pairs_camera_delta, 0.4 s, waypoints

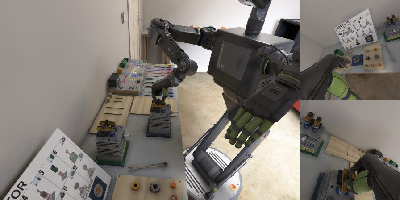R 42 8 834, -4 82 56, -92 -25 30, 2, tips 14 35 124, 16 59 126, 7 45 63, -10 43 56, -22 42 51. L 253 78 451, -2 83 56, 90 -23 36, 96, tips 15 12 123, 21 -106 124, 4 -106 125, -13 -107 122, -28 -104 102. Base. Camera 652, 2 -83 -56

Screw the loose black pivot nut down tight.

R: position x=+1 y=+1 z=-1 rotation rx=+0.2 ry=-7.7 rz=-5.2 grip=+3 thumb thumb_x=+0 thumb_y=-3 thumb_z=+0 index index_x=+0 index_y=+3 index_z=+0 middle middle_x=+0 middle_y=+0 middle_z=+0 ring ring_x=+0 ring_y=+0 ring_z=+0 little little_x=+1 little_y=-1 little_z=+1 | L: position x=+0 y=+0 z=+0 | base forward=+0 left=+0 turn_left=+0.0
